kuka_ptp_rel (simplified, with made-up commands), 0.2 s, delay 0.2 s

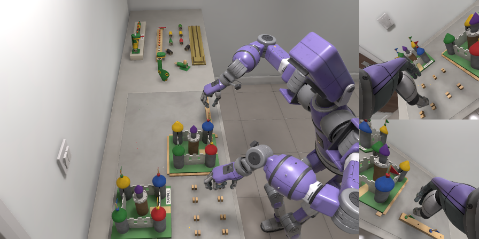R joints 136 90 -102 135 -119 74 -118, 431 -329 990, 2 0 -100, 98 -22 2, 15, tips 15 32 124, 24 61 126, 7 62 125, -10 40 66. L joints 135 53 -99 114 73 -63 50, 540 143 1019, 0 0 -100, -96 29 0, 63, tips 15 -8 124, 23 -86 125, 6 -86 125, -10 -40 66. Torso joints 398. Base. Camera 820 735 1976, -15 -70 -69, -97 23 -2

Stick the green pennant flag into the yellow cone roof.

R: PTP_REL {A1 -1.70, A2 0.64, A3 -1.11, A4 -0.25, A5 -2.16, A6 -2.16, A7 0.41}
L: PTP_REL {A1 0.02, A2 0.02, A3 0.01, A4 0.06, A5 -0.02, A6 -0.03, A7 0.05}
L: GRIP(63.9)
